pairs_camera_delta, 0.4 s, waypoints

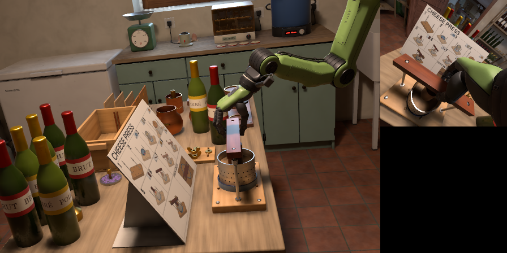R 124 17 1171, 11 94 34, -99 10 5, 32, tips 15 21 124, 22 68 125, 4 68 125, -13 67 122. Base. Camera 1408, -12 -92 -37

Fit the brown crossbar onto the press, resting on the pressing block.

position x=+2 y=+15 z=+6 rotation rx=-0.5 ry=-0.2 rz=+0.2 grip=-15 thumb thumb_x=+3 thumb_y=+33 thumb_z=-11 index index_x=-2 index_y=-18 index_z=-6 middle middle_x=+0 middle_y=-10 middle_z=-4 ring ring_x=+0 ring_y=-4 ring_z=-1
